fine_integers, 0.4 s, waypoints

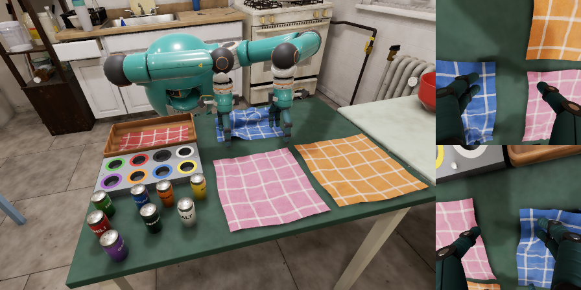R 530 104 45, 13 -2 -99, -99 11 -13, 95, tips 0 -56 146, 12 56 147, -12 56 146. L 558 284 44, 14 -1 -99, 99 -9 14, 98, tips 0 58 145, 12 -57 147, -12 -57 147. Base. Camera 1132 -19 480, -78 12 -61, 20 98 -6
52988,10436,4504,-20337,22813,-1538,9530,0,-5639,14557,1152,5622,14651,-1151,5580,14637,55794,28398,4408,22385,20520,1443,9782,0,5800,14522,1151,-5702,14662,-1151,-5683,14667,0,0,0

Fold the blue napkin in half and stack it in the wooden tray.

53009,10441,3194,-20295,22756,-1603,9571,0,-5668,14503,1152,5591,14657,-1152,5562,14644,55805,28415,3267,22370,20516,1463,9794,0,5824,14595,1151,-5739,14657,-1152,-5673,14655,0,6,0
